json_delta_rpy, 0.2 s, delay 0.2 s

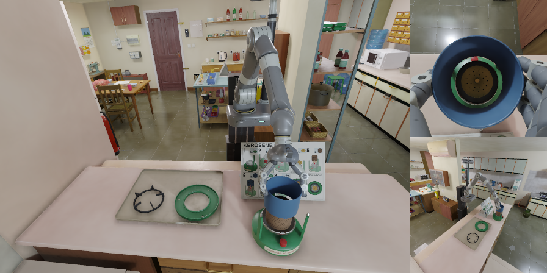R 725 51 1182, 58 -8 -81, -13 -99 0, 122, tips 0 -75 175, 30 66 178, 0 71 178, -30 66 178. Base. Camera 1284 -190 1761, -86 -6 -51, -3 100 -7

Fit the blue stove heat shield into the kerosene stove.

{"arm": {"position": {"x": -0.4, "y": -0.2, "z": -27.1}, "grip": 0.71}}
